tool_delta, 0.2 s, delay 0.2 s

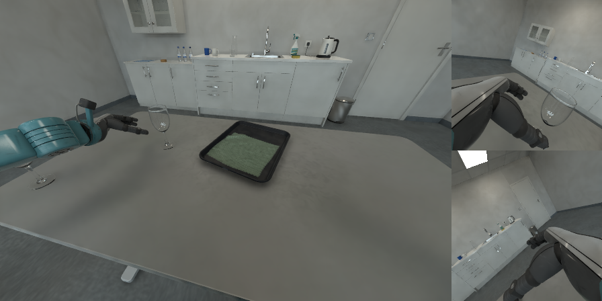R 370 2 264, -44 27 86, 89 0 45, 96, tips 15 -12 123, 21 106 124, 4 106 125. L -301 239 467, 65 46 60, 68 0 -74, 92, tips 15 7 124, 21 -100 125, 4 -100 125. Camera 357, 0 59 81, 100 0 0

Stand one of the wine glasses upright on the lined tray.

R500500500 L522500554500500500499t500500500i500500500m500500500
